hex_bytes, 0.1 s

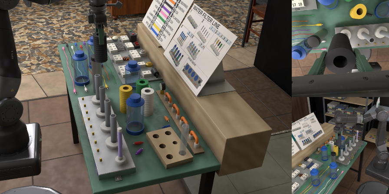R -183 620 1365, 1 100 1, 31 1 -95, 58. Base. Camera 957, 1 56 83, 100 -2 0

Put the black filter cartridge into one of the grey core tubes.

7DE933829800800800859800800800
